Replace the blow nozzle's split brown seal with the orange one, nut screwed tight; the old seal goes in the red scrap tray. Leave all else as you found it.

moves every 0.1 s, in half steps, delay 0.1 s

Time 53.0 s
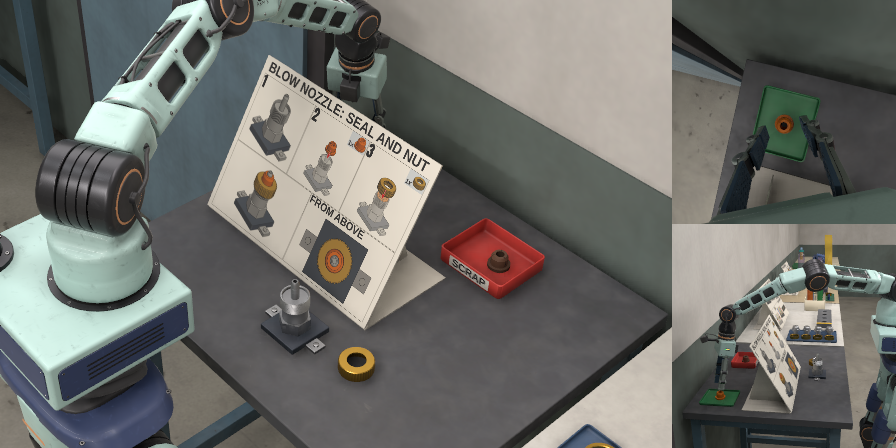C540 R515808685507598519595500470056e458702611

R500546507
R501528506502500501500
R501512503
hold
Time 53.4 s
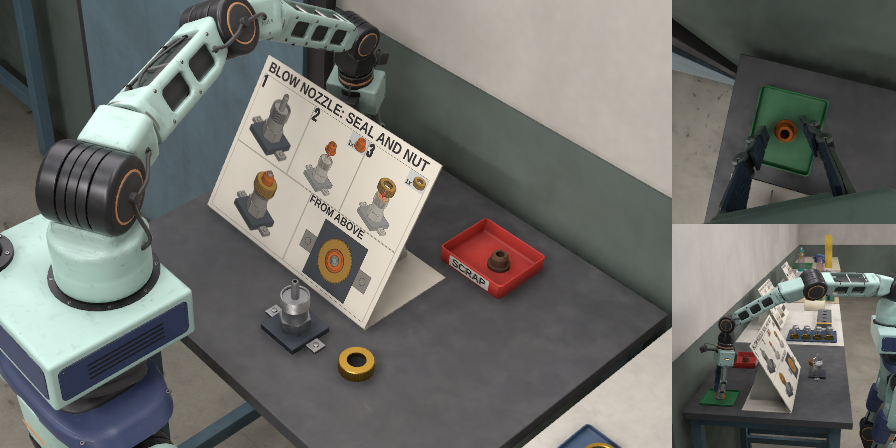C540 R515816686506598520595500470056e460711611

hold
R500500500500500500460
R500500500500500500460
R500500500500500500460
R500500500500500500460
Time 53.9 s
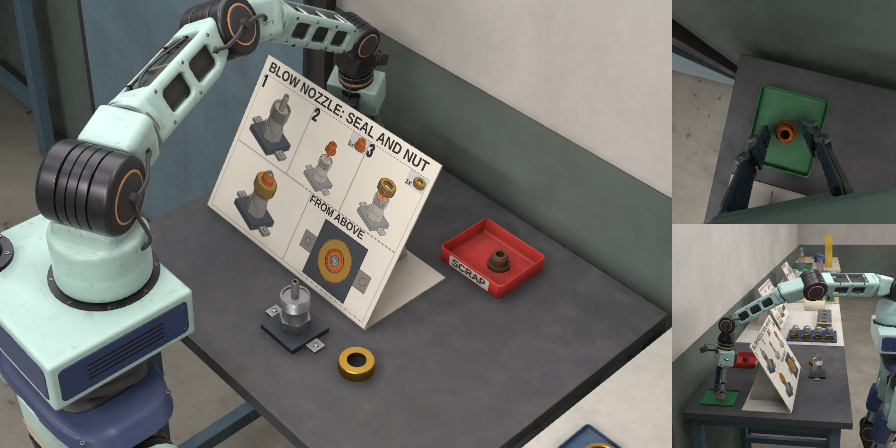C540 R515816686506598520595500470046e460711611

R500500500500500500467
hold
hold
hold
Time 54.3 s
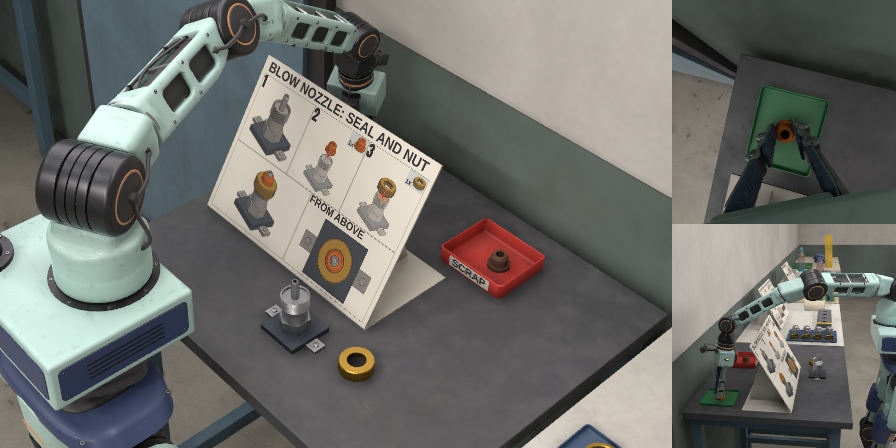C540 R515816686506598520595500470029e460711611

R500482500
R500460500e502468497
R501426498
R505406489500498500500
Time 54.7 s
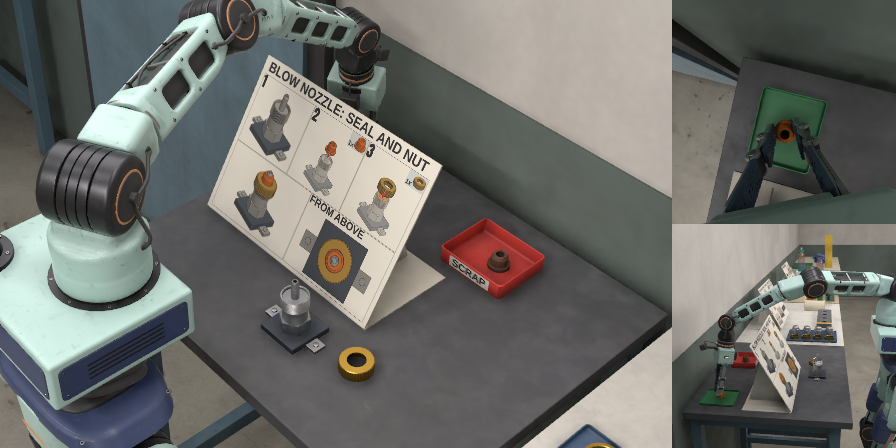C540 R515812687506598520595500470029e460707611

R510396478503494499500
R516398465503492499500
R522402457503492499500
R525404452503490499500
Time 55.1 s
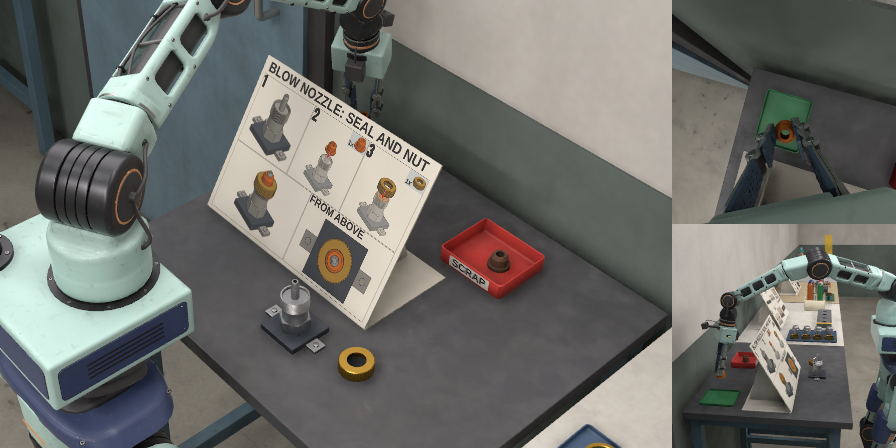C540 R517794683506597522596500472029e458689607

R525408449503490499500
R525408449504490501500
R525406449506490499500
R525408449506488499500
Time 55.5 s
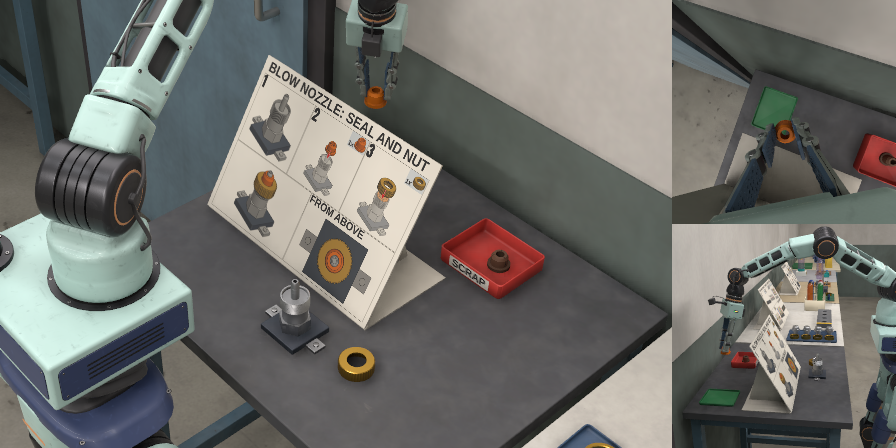C540 R523770671505596527598500480029e458672598

R523412441506486499500
R520418431504486501500
R515430421506482502500
R512440411507478500500
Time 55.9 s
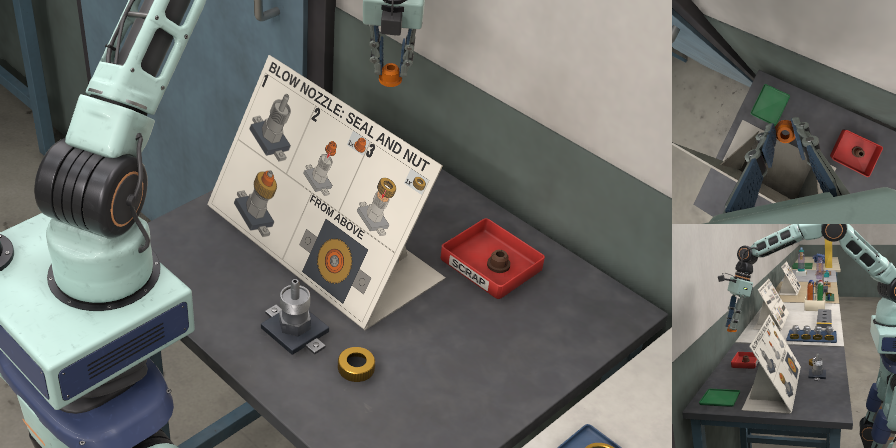C540 R527751658503595532599500490029e458658586

R507452404509476501500
R503464399508476503500
R498476395508474503500
R494486395506474502500
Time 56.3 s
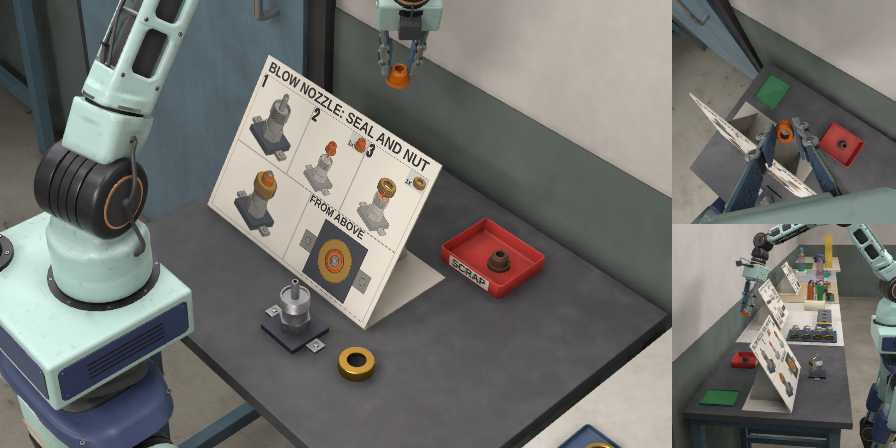C540 R529740637497592538600500507029e459646570

R488496393504476501500
R482508394502478501500
R472524399497484501500
R464538403494488498500
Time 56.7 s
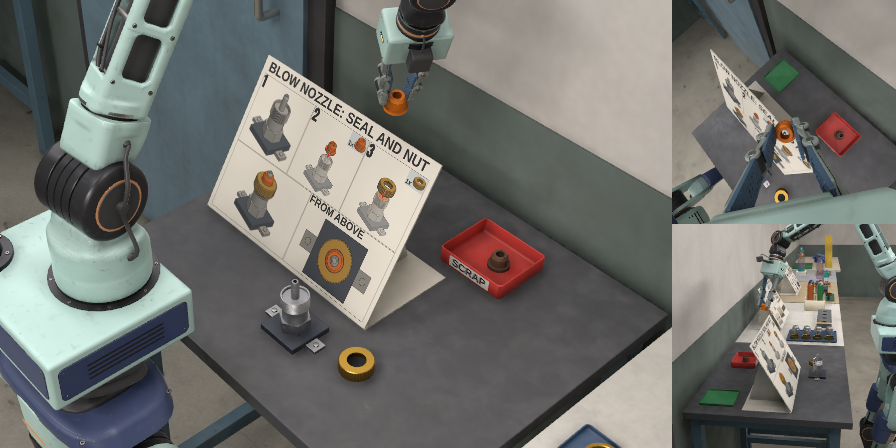C540 R526739614490590541597500525029e458640557

R456550415491492499500
R452560421488496499500
R450566428488498497500
R447566433486500495500
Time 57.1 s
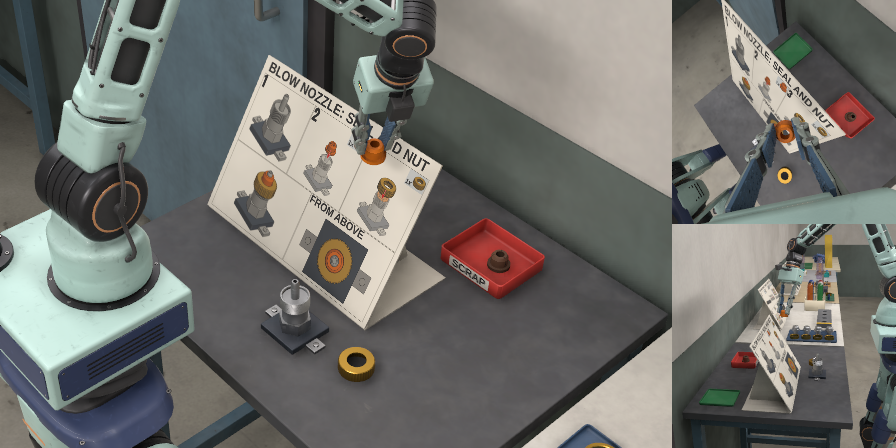C540 R517749595488593536595500531029e454636550

R445566431486502495500
R447566433488502497500
R445568431487500498500
R448568434487500498500
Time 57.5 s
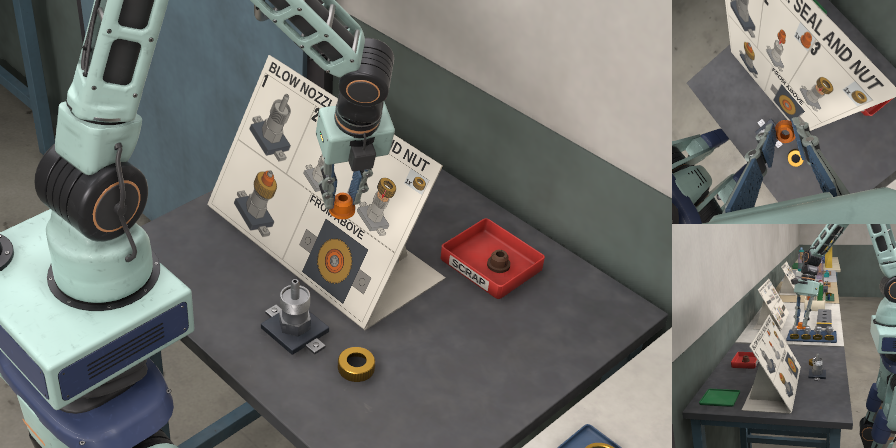C540 R505764580492596528595499530029e451635547

R452572439488500497500
R457576446491500496500
R470562465
R485544483497500501500
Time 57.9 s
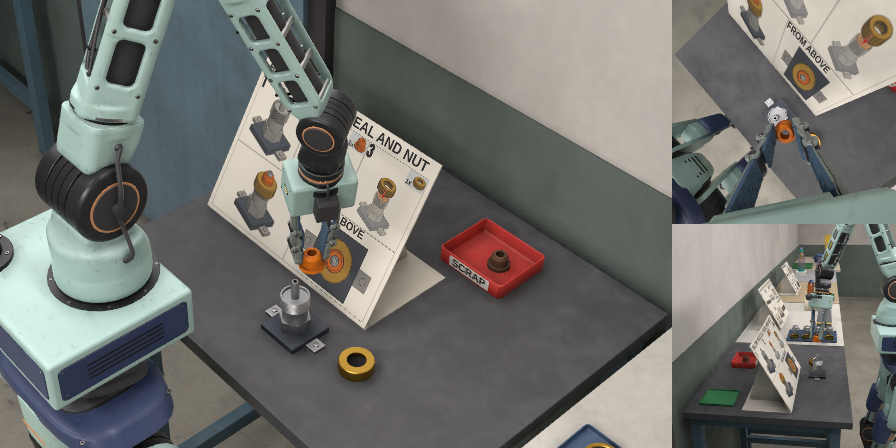C540 R495780567494598521595500530029e454636548

R493524493
hold
hold
hold
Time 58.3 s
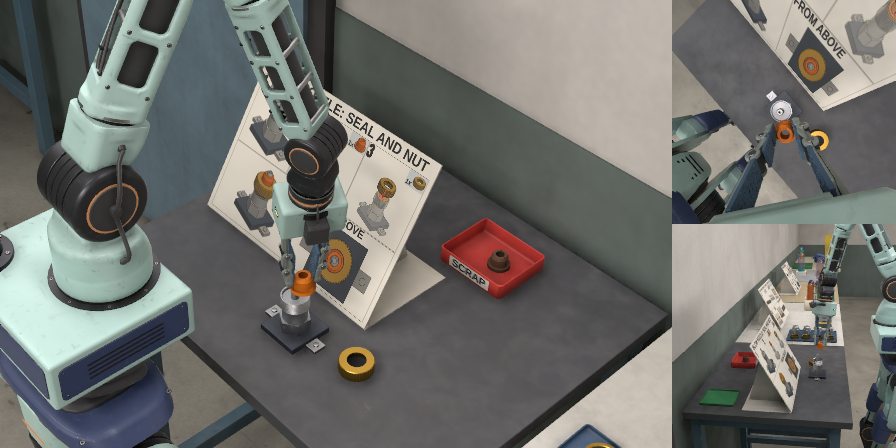C540 R492786565494598519595500530029e459638550

hold
hold
hold
R495502514
R490504529
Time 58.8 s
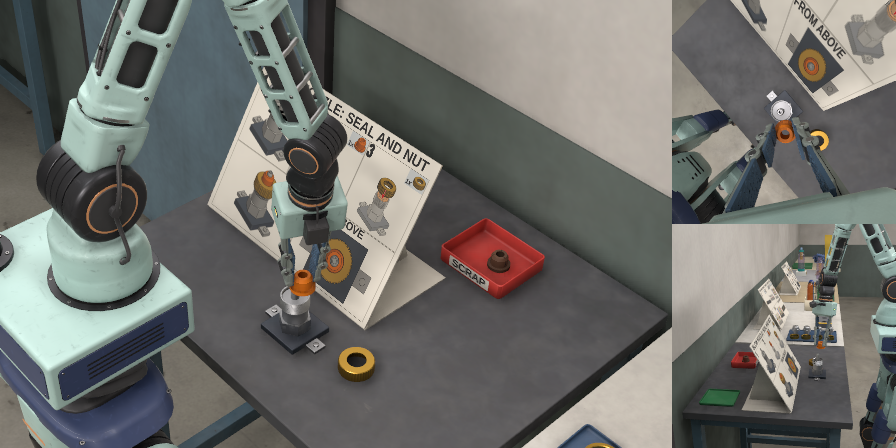C540 R492786565494598519595500530029e459638550

R484512538
R485522536
R492534523
R497542508
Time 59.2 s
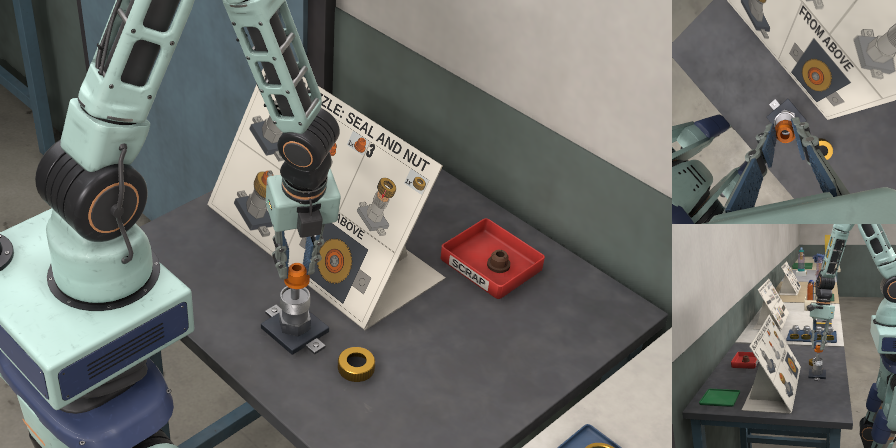C540 R489789572494598519595500530029e460639553

R500540500
R500534500
R501524498
R501512498
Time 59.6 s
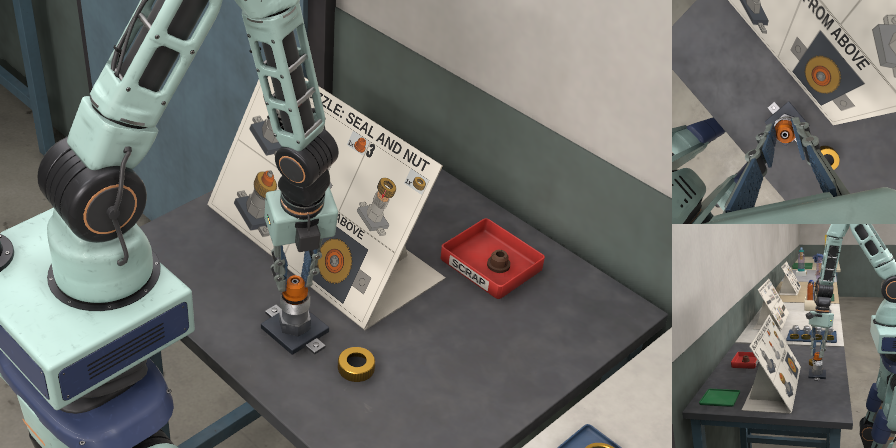C540 R489797573493598519595500530029e469645555

R500504500
hold
hold
R500504500500500500527
